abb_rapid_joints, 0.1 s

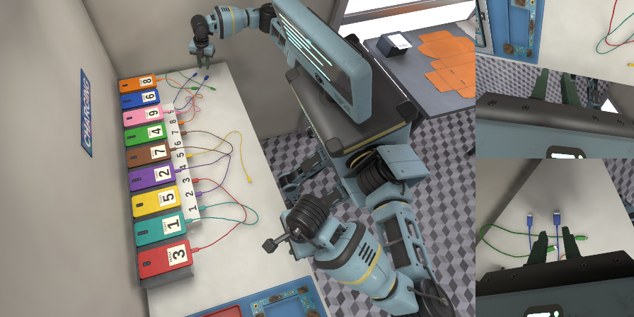R joints 116 90 -89 90 90 -89 119, 403 -617 930, 2 1 -100, -87 49 -1, 27. L joints 137 72 -81 124 111 -110 54, 370 342 1092, 1 2 -100, -2 -100 -2, 23. Torso joints 406. Base. Camera 566 494 1857, -15 -51 -85, -96 29 0
T_ROB_R: MoveAbsJ [115.6,90.1,-88.9,89.5,90.4,-89.0,118.9], vmax, fine, tool0;
T_ROB_R: g_MoveTo 26.8;
T_ROB_L: MoveAbsJ [136.6,72.2,-80.8,123.6,110.6,-109.9,54.1], vmax, fine, tool0;
T_ROB_L: g_MoveTo 23.2;
Set_torso [406.3];
Set_base [0.0,0.0,0.0];

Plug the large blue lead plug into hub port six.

T_ROB_R: MoveAbsJ [114.0,91.5,-88.8,89.5,90.5,-88.0,130.0], vmax, fine, tool0;
Set_base [0.1,0.0,0.0];
